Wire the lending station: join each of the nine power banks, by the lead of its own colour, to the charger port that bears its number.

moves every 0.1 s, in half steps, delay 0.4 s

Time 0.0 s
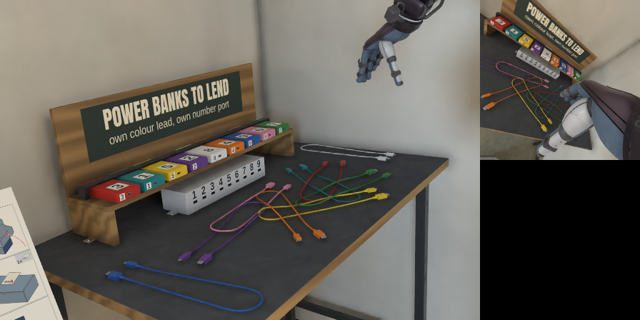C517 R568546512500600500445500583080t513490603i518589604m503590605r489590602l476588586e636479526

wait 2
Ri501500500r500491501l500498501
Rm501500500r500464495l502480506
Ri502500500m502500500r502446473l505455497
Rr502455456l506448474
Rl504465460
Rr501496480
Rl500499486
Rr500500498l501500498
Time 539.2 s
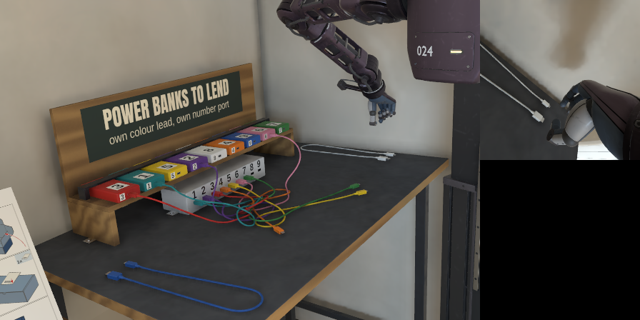C517 R599599618500600500565500576014t514520590i514559592m506537562r491534555l482533550e543513577

R499510496
hold
hold
hold
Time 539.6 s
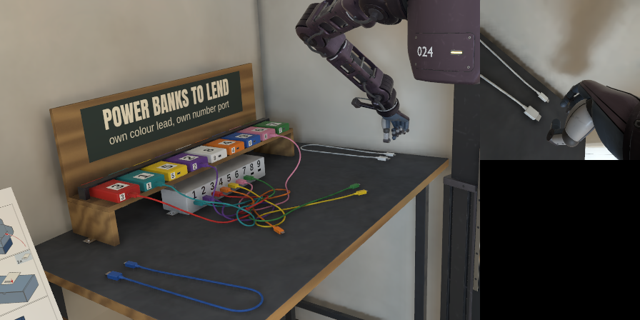C517 R604612618500600500565500576014t514520590i514559592m506537562r491534555l482533550e549522578

hold
hold
R498498498
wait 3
R490510503
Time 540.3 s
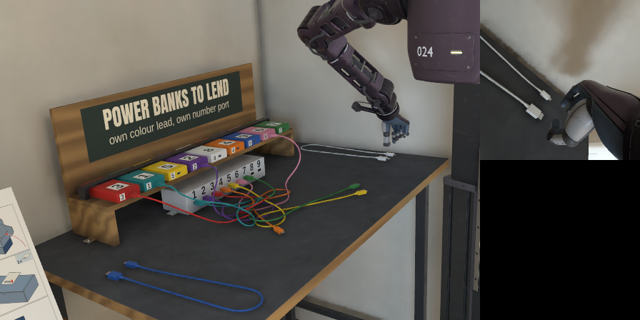C517 R604613618500600500565500576014t514520590i514559592m506537562r491534555l482533550e549522578

R482524513
R478534517
R479540519
R485540510
R492534503
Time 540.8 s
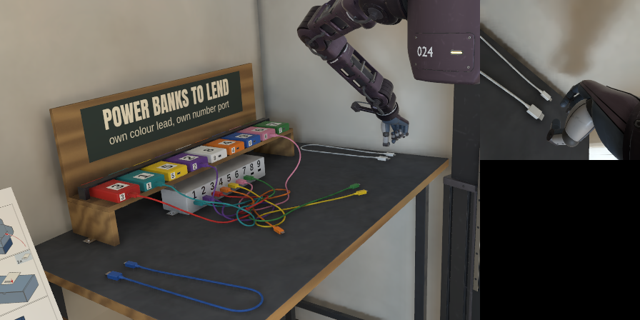C517 R603615619500600500565500576014t514520590i514559592m506537562r491534555l482533550e549523577

R498522498
R500514498
hold
hold
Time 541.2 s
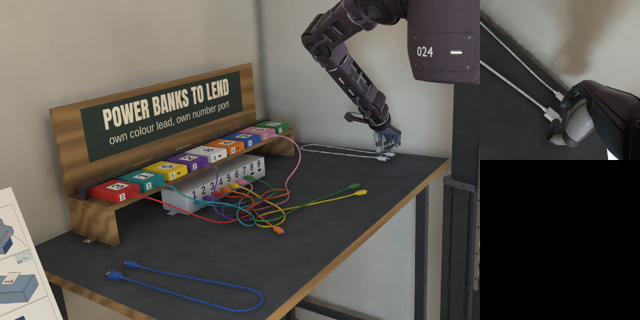C517 R599623623500600500565500576014t514520590i514559592m506537562r491534555l482533550e552529577

hold
Rt500505500i500495500
hold
hold
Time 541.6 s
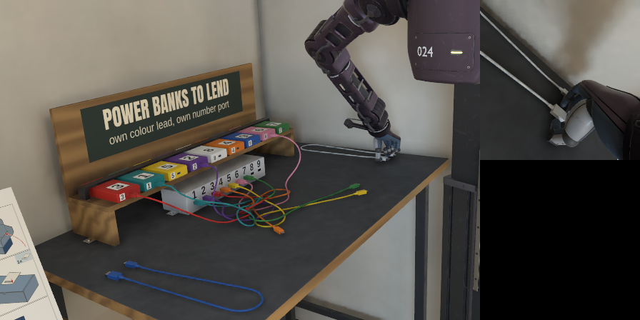C517 R599626623500600500565500576014t514520590i514558591m506537562r491534555l482533550e553531576

Ri500495500
Rt500501500
Rt500497500i501496500
Rt500499500i500499500
Rt501503498i501497498m500500499r500500499l500500499
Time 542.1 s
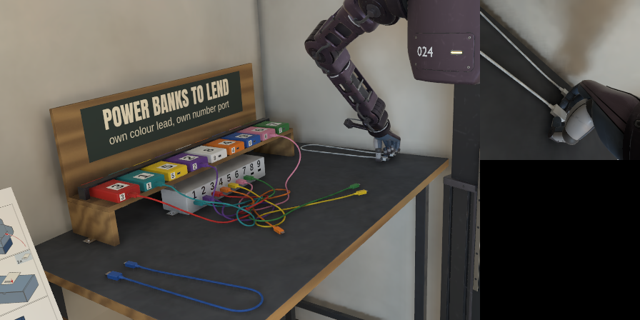C517 R599626623500600500565500576008t514525590i515554591m506537562r491534555l482533550e553531576

Rt501507497i501495497m500500497r500500497l500500498
Rl501500498
R499498496t500507498i501493497m500500497l501500498
Rm500500497r500500498l501500498
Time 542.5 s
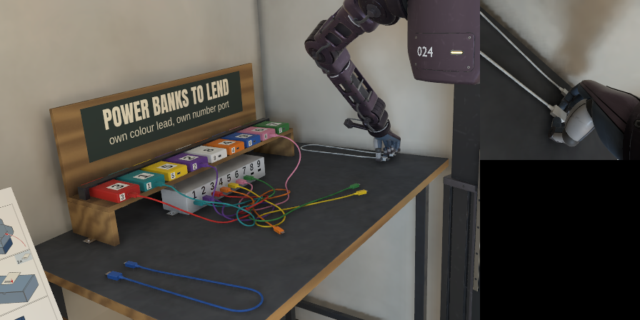C517 R599626623500600500565500576007t514524590i515551591m506537562r491534555l482533550e553531576

Rr500500498
Rm500500497r500500498l500500498
Rr500500498l500500498
hold
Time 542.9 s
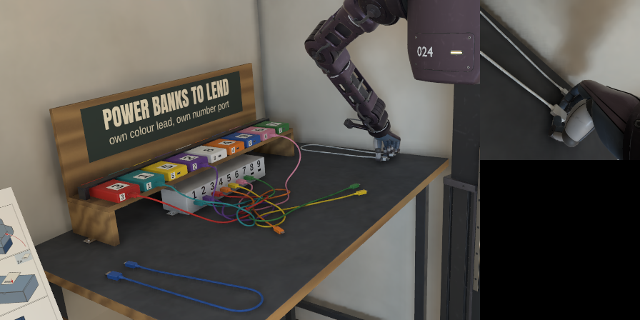C517 R599626623500600500565500576005t515526590i515550591m506537559r492534553l483533548e553531576

Rm500500498r500500498l500500498
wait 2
R501492496500502500500m500501498r500501499l500501499
R503486493500506500500
R508488487502514500500
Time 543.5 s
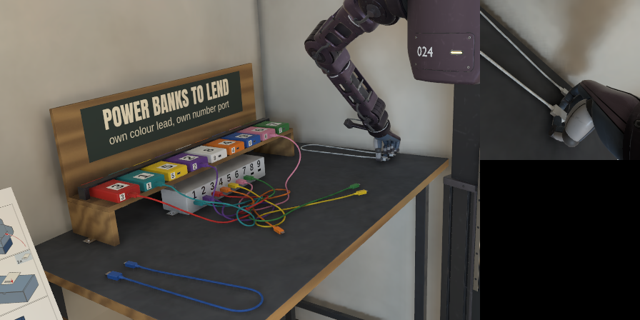C517 R599626623500600500565500576005t514526590i515550591m506537554r492534549l482533544e553531576

R511494478502524500500
R516496473500532500500r500501499l500501499
R520496471500534500500
R520496471500536500500
R518496471500538500500
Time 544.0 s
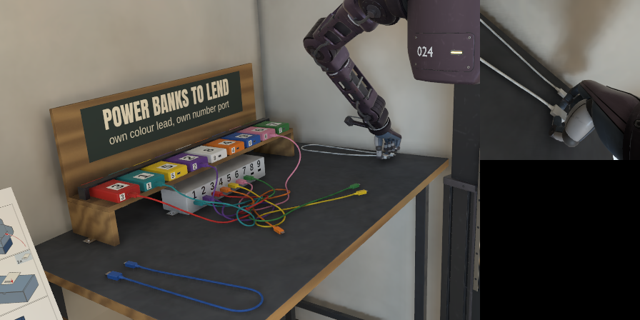C517 R601624621500600501570499571006t514526590i515550591m506538553r492534548l482534544e551529576

R514496472500538500500
R506496475500538500500
R501498478500536500500
R497498478500536500500
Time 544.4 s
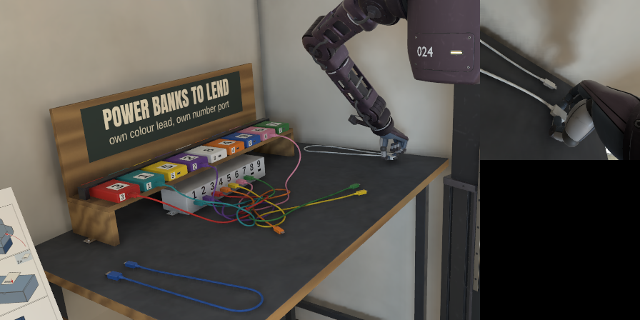C517 R605623616500600501586500551006t514526590i515550591m506538553r492535547l482535543e552527577

R495498479498536500500
R494498477498538500500
R494498477500538500500
R495498479500538500500
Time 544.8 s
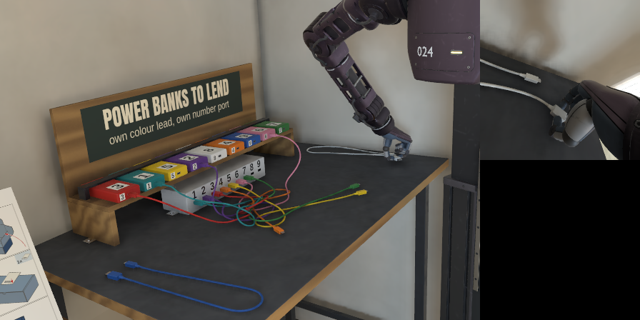C517 R606623611500600501597500525006t514526590i515550591m506538553r492535547l482535543e552526578

R495496479500536500500
R495498479500536500500
R495498479500538500500
R497498478500538500500
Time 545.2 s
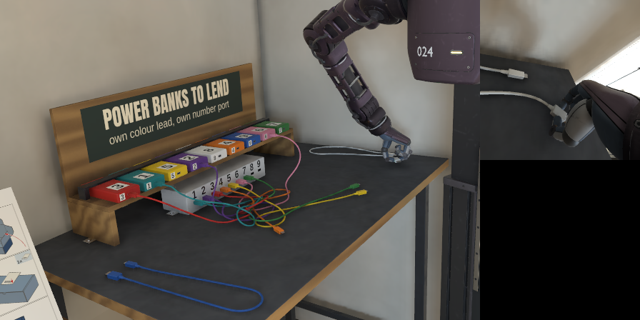C517 R605623607500600500600500498006t514526590i515550591m506538553r492535547l482535543e553525578

R495498479500536500500
R491498479500536500500
R485498482500538500500
R477498485500538500500
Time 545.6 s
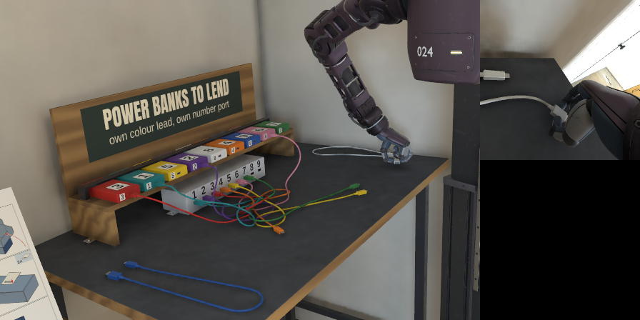C517 R604623602500600500595500470006t514526590i515550591m506538553r492535547l482535543e554525578

R472498488500536500500
R470498488500536500500
R468498489500538500500
R468498489500538500500
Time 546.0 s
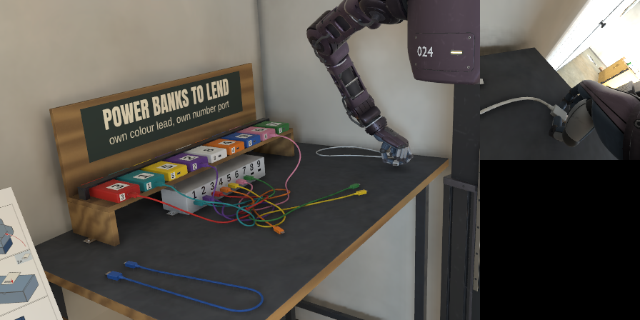C517 R602623599500600500584500445006t514526590i515550591m506538553r492535547l482535543e555526578

R468498489500538500500
R468498489500536500500
R462500490500536502500
R456500491500536502500
